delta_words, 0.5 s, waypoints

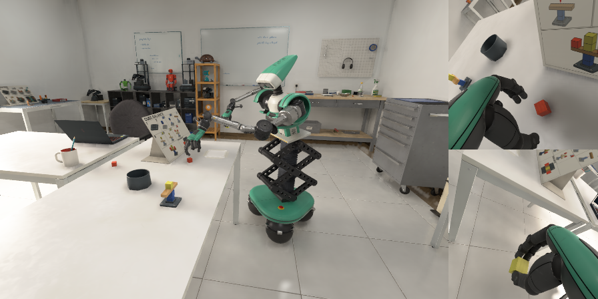R 31 438 1981, -1 100 0, -57 0 -82, 20, tips 15 27 125, 24 60 125, 6 63 125, -10 43 56, -22 42 51. L -179 431 1237, 0 100 0, 72 -1 70, 60, tips 15 -9 124, 24 -84 125, 7 -84 125, -10 -40 66, -22 -39 60. Base. Camera 497, 0 32 95, 100 0 0

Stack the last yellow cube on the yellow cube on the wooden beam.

R away 1 close 15t502512497i499491497m500498499r500500500l500500500 L up 1 tipaway 0 close 1t500500500i500499500m500500500l500500500 B513569430
